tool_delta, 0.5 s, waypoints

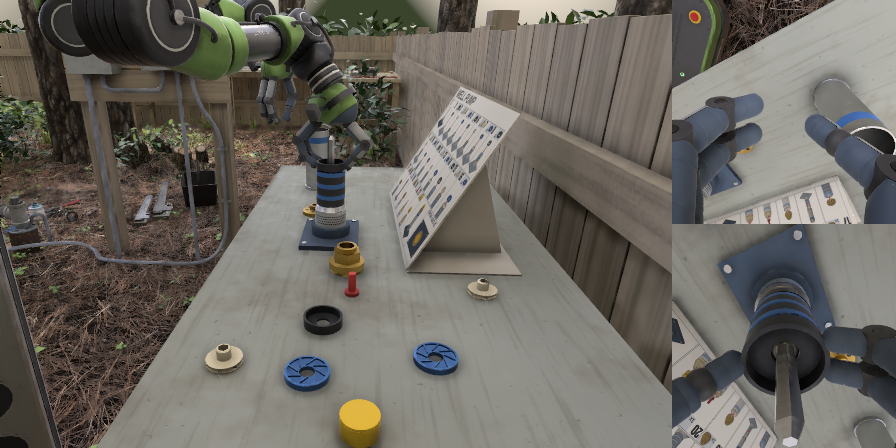R -7 226 849, -2 100 2, -93 -2 36, 47, tips 0 -32 129, 12 31 131, -12 32 131. L -133 173 1130, 0 100 0, 57 0 82, 29, tips 0 24 145, 12 -23 147, -12 -23 146. Base. Camera 365, 0 37 93, 100 -1 0

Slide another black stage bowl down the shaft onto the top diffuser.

R500500501501500501504t500497503i500502502m500502503 L499500500500500499501t500501500i500499500m500499500 B500500500
